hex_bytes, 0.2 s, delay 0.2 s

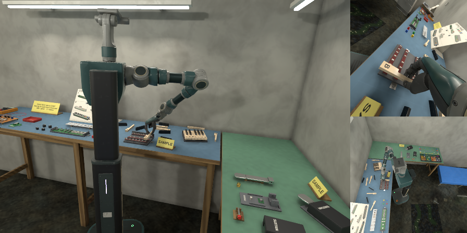R -150 526 1350, -1 100 1, -96 -2 28, 7, tips 15 35 124, 24 57 125, 6 58 125, -10 43 56, -22 42 51. Base. Camera 590, 1 28 96, 100 -5 0

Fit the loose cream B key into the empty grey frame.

800800800800800800FFF800800800800800800800800800800800800800800800800800800
